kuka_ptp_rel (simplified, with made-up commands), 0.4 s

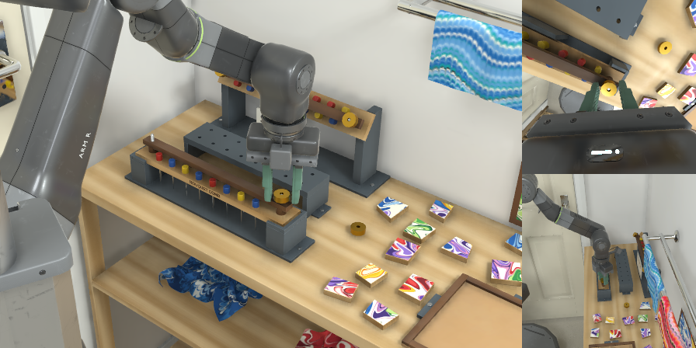R joints 61 46 78 0 56 -27, 269 -509 102, 0 0 -100, -56 -83 0, 34. Torso joints 394. Camera -747 37 944, 73 -37 -57, -44 -90 1

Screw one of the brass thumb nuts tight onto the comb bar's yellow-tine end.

PTP_REL {A1 -0.03, A2 -0.04, A3 0.19, A4 -0.08, A5 -0.26, A6 -51.14}
